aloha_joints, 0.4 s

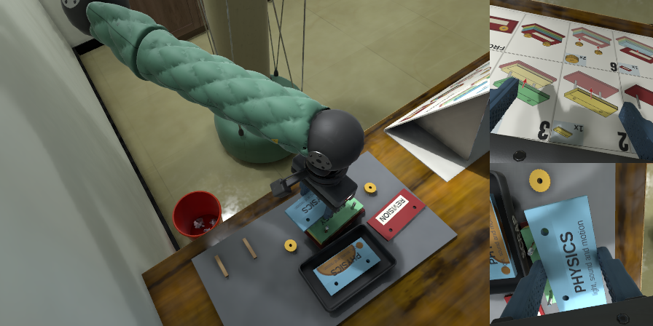R joints 38 35 -48 75 50 -85 -71, 839 -335 89, -1 0 -100, -99 -13 1, 55. L joints 47 35 -55 93 55 -97 45, 806 194 246, 0 0 -100, 0 100 0, 110. Torso joints 930. Base. Camera 1020 -542 654, -51 19 -84, 50 86 -10
[0.817, 0.604, -0.961, 1.623, 0.968, -1.695, 0.788, 1.00, 0.666, 0.611, -0.839, 1.314, 0.867, -1.478, -1.241, 0.50, 0.930, 0.000, 0.000, 0.000]

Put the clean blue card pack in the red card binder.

[0.817, 0.604, -0.961, 1.622, 0.968, -1.694, 0.788, 1.00, 0.670, 0.605, -0.840, 1.308, 0.866, -1.478, -1.241, 0.46, 0.930, 0.000, 0.000, 0.000]
